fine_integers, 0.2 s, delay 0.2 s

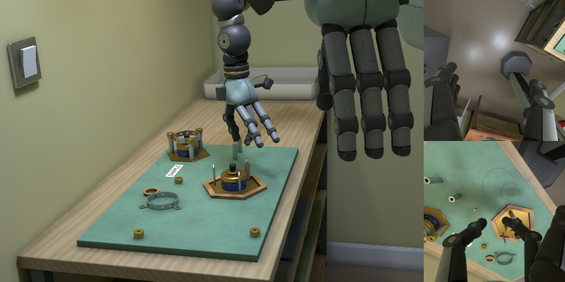R 385 -369 109, -3 2 -100, -47 88 3, 27, tips 0 -23 145, 23 103 129, 0 22 147, -23 102 129. L 379 412 382, 0 0 -100, 0 -100 0, 126, tips 0 76 145, 23 -74 147, 0 -74 147, -23 -74 147. Base. Camera 543 924 540, -6 -95 -32, -99 9 -6
38544,-36866,10891,7597,-30271,-435,2694,0,-2297,14484,2303,10251,12927,0,2167,14691,-2303,10189,12925,37901,41199,38211,31392,3,-37,12610,0,7574,14486,2303,-7409,14653,0,-7409,14653,-2303,-7409,14653,0,0,0

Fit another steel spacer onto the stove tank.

39147,-45659,9992,3005,-31172,-10,2716,0,-2317,14479,2303,10262,12959,0,2180,14685,-2303,10224,12857,37898,41095,38268,31401,7,-14,12610,0,7574,14486,2303,-7410,14652,0,-7410,14652,-2303,-7410,14652,0,9,4
